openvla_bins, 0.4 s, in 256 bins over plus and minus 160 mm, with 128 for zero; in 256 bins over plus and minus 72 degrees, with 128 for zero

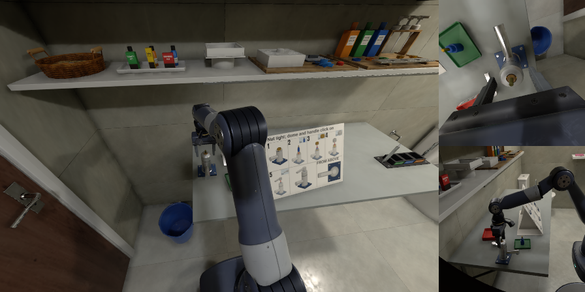R -69 36 781, 1 77 64, -99 9 -9, 70. Base. Head -12 40. Camera 667, 0 -76 -65

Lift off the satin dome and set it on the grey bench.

128 137 136 128 128 128 162 128 128 128 128 128
